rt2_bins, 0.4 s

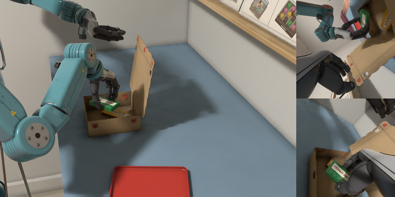R 439 -32 890, 0 0 -100, 74 67 0, 40, tips 15 19 124, 21 75 126, 4 75 125. L 528 108 1055, 93 -34 -17, 33 94 -5, 27, tips 15 -26 124, 21 -68 125, 4 -68 125. Base. Camera 291 -1071 1475, 24 84 -48, 96 -27 0

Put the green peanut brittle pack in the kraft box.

0 127 128 90 128 128 128 188 128 128 128 128 128 128 128 128 128 128 128 128 128 128 128 181 128 128 128 128 128 128 128 128 128 128 128 128
